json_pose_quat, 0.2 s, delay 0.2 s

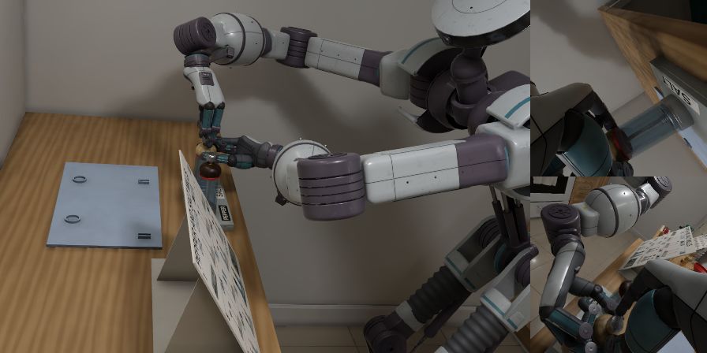R 642 -292 177, 1 0 -100, -4 100 0, 19, tips 21 31 153, 23 85 155, 8 54 93. L 638 -293 134, 99 -12 -1, 12 99 1, 26, tips 21 -25 153, 22 -90 154, 8 -54 83. Base. Camera 1065 1231 809, -33 -85 -42, -94 30 13
{"right": {"position": [0.642, -0.292, 0.177], "rotation": [0.004, -0.020, 1.000, -0.002], "gripper": 0.019, "thumb": [0.021, 0.031, 0.153], "index": [0.023, 0.085, 0.155], "middle": [0.008, 0.054, 0.093]}, "left": {"position": [0.638, -0.293, 0.134], "rotation": [0.704, 0.048, 0.708, -0.038], "gripper": 0.026, "thumb": [0.021, -0.025, 0.153], "index": [0.022, -0.090, 0.154], "middle": [0.008, -0.054, 0.083]}, "base": [0.000, 0.000, 0.000]}

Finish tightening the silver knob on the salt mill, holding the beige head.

{"right": {"position": [0.639, -0.293, 0.177], "gripper": 0.000, "thumb": [0.021, 0.039, 0.153], "index": [0.024, 0.074, 0.155]}, "left": {"gripper": 0.012, "thumb": [0.024, -0.058, 0.144], "index": [0.027, -0.058, 0.145], "middle": [0.008, -0.055, 0.079]}}
